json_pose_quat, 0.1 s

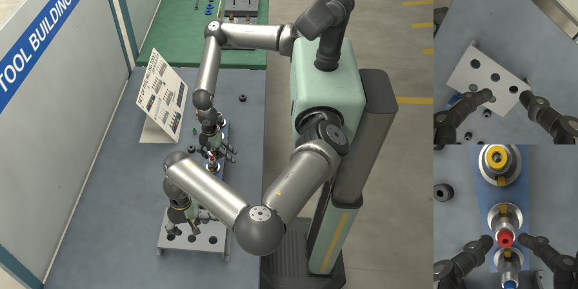R 423 -72 153, -1 1 -100, -100 2 1, 29, tips 0 -24 145, 23 93 137, 0 22 147, -23 92 138. L 452 351 315, 1 0 -100, 85 52 1, 32, tips 0 26 145, 23 -103 129, 0 -24 146, -23 -102 129. Base. Camera 259 891 1346, 9 -65 -75, -99 -9 -5
{"right": {"position": [0.423, -0.072, 0.153], "rotation": [0.000, 0.699, -0.715, -0.007], "gripper": 0.029, "thumb": [0.000, -0.024, 0.145], "index": [0.023, 0.093, 0.137], "middle": [0.000, 0.022, 0.147], "ring": [-0.023, 0.092, 0.138]}, "left": {"position": [0.452, 0.351, 0.315], "rotation": [0.004, 0.489, 0.872, 0.001], "gripper": 0.032, "thumb": [0.000, 0.026, 0.145], "index": [0.023, -0.103, 0.129], "middle": [0.000, -0.024, 0.146], "ring": [-0.023, -0.102, 0.129]}, "base": [0.000, 0.000, 0.000]}

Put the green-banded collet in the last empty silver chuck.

{"right": {"gripper": 0.032, "thumb": [0.000, -0.026, 0.145], "index": [0.023, 0.102, 0.130], "middle": [0.000, 0.024, 0.147], "ring": [-0.023, 0.097, 0.134]}, "left": {"position": [0.453, 0.351, 0.315], "index": [0.023, -0.103, 0.128]}}
